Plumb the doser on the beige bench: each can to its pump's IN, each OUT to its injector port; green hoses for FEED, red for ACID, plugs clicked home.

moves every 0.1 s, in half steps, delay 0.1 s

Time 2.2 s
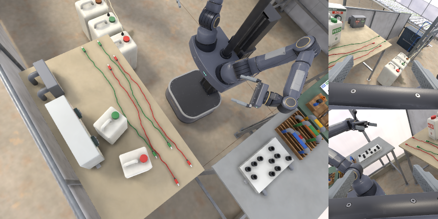C568 R567701473532527409409534478110e623683548 L619708357413525542534469589110e702680403

hold
B503501501
B509504502
B519509504
B529514506
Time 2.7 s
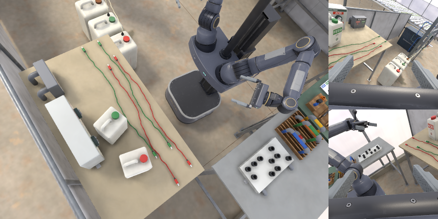C568 R565700470533527409409534477110e620683545 L618707355413525542534469589110e700680400

B538519508
B545522510
B552526512
B557528513
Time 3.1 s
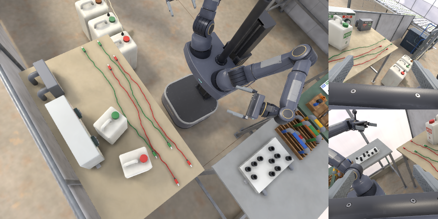C568 R553700451535527410409534475110e606683527 L609707337411525539531469590110e691680385

B561530513
B564531514
B563531514
B562531514
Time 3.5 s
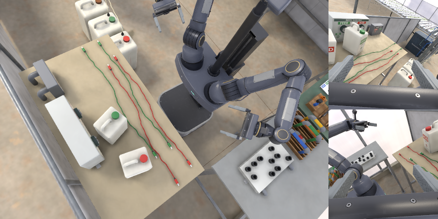C568 R537701423539527412410534471110e587683502 L597708311410525536527469591110e677680363

B559529513
B557528513
B549524511
B543521510
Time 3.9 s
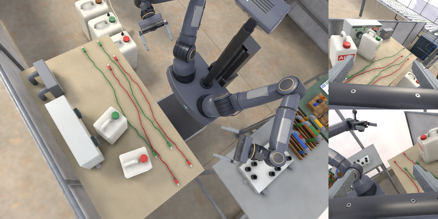C568 R523701397542528414412534468110e571683478 L588708287409525532524469592110e666680342

B535517508
B527513506
B518508504
hold
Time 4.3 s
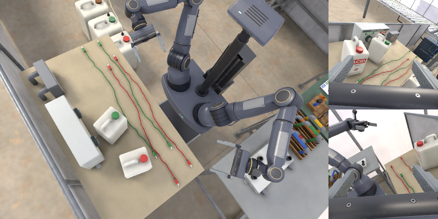C568 R517701383544528414412534466110e563683466 L584708275408525531522469592110e660680332

hold
hold
hold
hold
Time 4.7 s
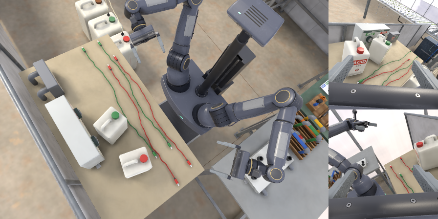C568 R517701384544527414412534466110e563683465 L584707276408525530522469592110e660680331

hold
hold
hold
R488514480500502500460 L476508501500500498460
R475532459502504502460 L446518497500500498460
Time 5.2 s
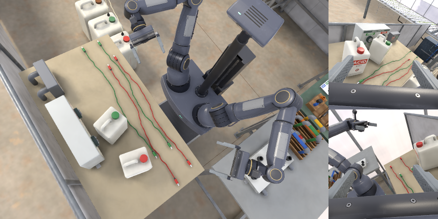C568 R517701384544527414412534466110e562682465 L583708276408525530522469592110e660679331

R462554437506512506460 L416528490498498494460
R458568427508520508500 L404528484496496488500
R458578421510528512500 L394526483494494486500
R458580425510532514460 L395522481494492486460
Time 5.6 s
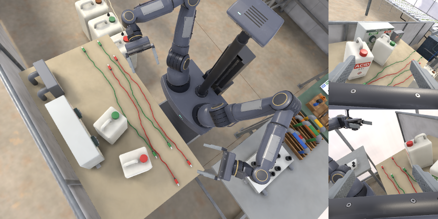C568 R509713370534533412408531476093e556678458 L566713274409531529519469593089e652676324

R460578429510536514460 L399520480494490486460
R460574431510538514469 L404518482492488486473
R460568435508540514500 L408514488492486486500
R463558441506538512500 L416510492492484486500
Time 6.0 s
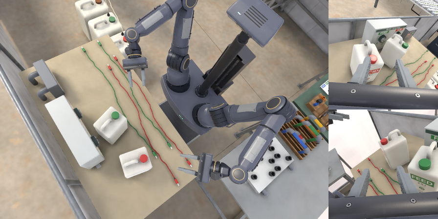C568 R500728355508541409403523502041e552677454 L545718270412542521510473596040e643675317

R465552443506538512500 L420510496490484486500
R465544449506538512500 L426512498490482488500
R467534453506538512500 L432512502490482488500
R469522459506536512500 L440512503490482488500
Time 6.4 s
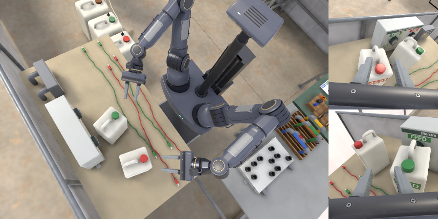C568 R492739344481545413405515528041e546675447 L528720269414551508496479598040e636674314

R473512467508530508500 L452514505492484488500
R475504473508524506500 L462514507492486488500
R482498482506516504500 L476510507494488492500
R490496490504510502500 L486508508496492496500
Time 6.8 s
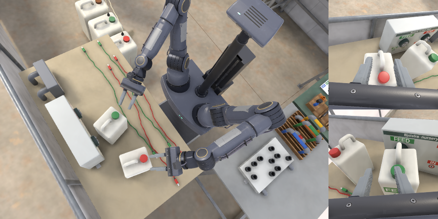C568 R486742336462549421412508547041e542674441 L518724270419558495484486598040e631673312

R490492492502508502500 L492508508498494496500
R490490492502508502500 L492506504496494496500
R490492492504508500500 L490506504496494496500
R488492492506508500500 L490508508496494494500
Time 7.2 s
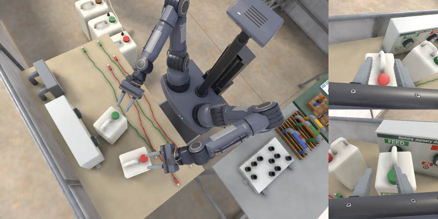C568 R484741335457550425415506552041e541673439 L516725271421560490479489597040e630673312

R484488490510506498500 L490512510496492492500
R480484488512506498500 L488516512496490492500
R478482489514506496500 L486520512494490492500
R480486488512506496500 L488520512494490492500e474494515
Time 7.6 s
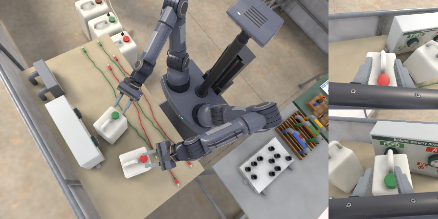C568 R480738332453555431418503557041e539673436 L513728273425564483473493596040e627673312

R482492490508504496500e495498478 L492520512496492494500e471490527
R484496492508502498500 L492518512498494494500e469490533
R486502490508502498500 L492522508496494494500e465490533
R480514486508502498500 L486534504496492496500e453492533
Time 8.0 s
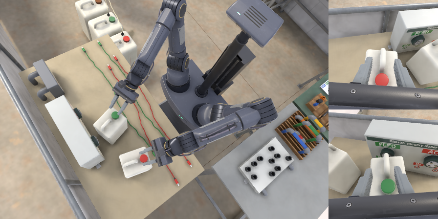C568 R476737330453561436420501559041e537673431 L511733275429567478467497594040e620671318

R476524483506502498500 L484546502496494496500e445494531
R480528484504502498500 L484546498498496496500e449498521
R490526488 L488534498e462500511
R496514494 L496518500
